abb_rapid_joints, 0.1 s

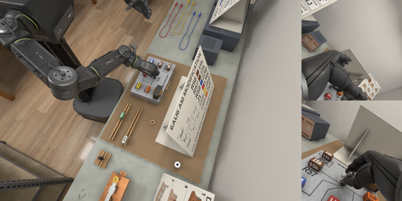R joints 85 34 -109 102 22 -61 110, 604 -84 102, 30 17 -94, 95 -16 27, 10, tips 13 25 105, 20 46 106, 5 49 105, -9 36 47, -18 35 43. L joints 28 54 -32 131 39 -24 128, 492 84 327, 17 -98 12, -97 -14 18, 81, tips 13 10 103, 18 -89 104, 3 -89 105, -11 -90 102, -24 -88 86. Torso joints 767. Base. Camera 714 -563 820, -12 40 -91, 97 23 -2
T_ROB_R: MoveAbsJ [85.4,33.6,-109.3,102.2,21.7,-61.0,109.9], vmax, fine, tool0;
T_ROB_R: g_MoveTo 9.8;
T_ROB_R: Set_thumb [12.7,24.9,104.6];
T_ROB_R: Set_index [20.1,45.6,105.9];
T_ROB_R: Set_middle [5.4,49.0,105.4];
T_ROB_R: Set_ring [-8.6,35.6,47.2];
T_ROB_R: Set_little [-18.2,35.2,42.8];
T_ROB_L: MoveAbsJ [28.3,54.4,-31.8,131.1,39.0,-24.1,128.3], vmax, fine, tool0;
T_ROB_L: g_MoveTo 80.6;
T_ROB_L: Set_thumb [12.6,10.3,103.3];
T_ROB_L: Set_index [17.8,-89.0,104.3];
T_ROB_L: Set_middle [3.3,-89.5,105.3];
T_ROB_L: Set_ring [-10.6,-90.1,102.1];
T_ROB_L: Set_little [-23.6,-87.9,85.8];
Set_torso [767.1];
Set_base [0.0,0.0,0.0];

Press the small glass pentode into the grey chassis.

T_ROB_R: MoveAbsJ [83.3,33.5,-109.9,103.9,13.9,-64.3,113.1], vmax, fine, tool0;
T_ROB_R: g_MoveTo 0.0;
T_ROB_R: Set_thumb [13.7,37.5,100.8];
T_ROB_R: Set_index [18.7,38.6,102.9];
T_ROB_R: Set_middle [5.1,43.1,103.0];
T_ROB_R: Set_ring [-8.9,35.0,47.7];
T_ROB_R: Set_little [-17.9,35.2,42.7];
